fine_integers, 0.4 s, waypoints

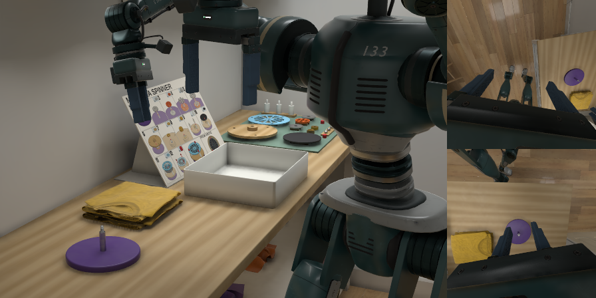R 334 -363 340, 0 26 -97, 81 56 15, 40. L 506 51 478, 0 0 -100, 0 -100 0, 110. Base. Camera 1175 742 668, -67 -69 -28, -72 70 0
33440,-36301,34047,-13738,-26702,-3480,3971,50644,5098,47829,31409,-6,22,11000,0,0,0

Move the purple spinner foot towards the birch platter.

35084,-39424,26025,-18736,-22712,-4639,3971,50642,5097,47781,31412,-3,14,11000,-24,-14,-4
